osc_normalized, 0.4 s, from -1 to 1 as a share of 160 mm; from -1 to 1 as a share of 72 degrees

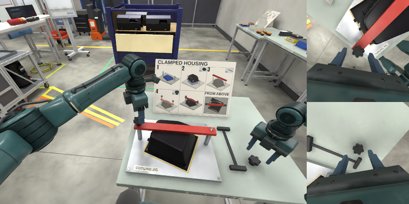R 333 -456 73, -2 0 -100, -90 -44 2, 60. L 515 -14 169, -1 0 -100, -97 -24 1, 65. Base. Head -9 40. Camera 114 -13 563, 76 -12 -64, -15 -99 0

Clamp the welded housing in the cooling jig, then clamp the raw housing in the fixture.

[-0.009, -0.019, -0.026, 0.000, 0.000, 0.000, -0.09, 0.000, 0.000, 0.000, 0.000, 0.000, 0.000, -0.18, 0.000, 0.000, 0.000, 0.000, 0.000]
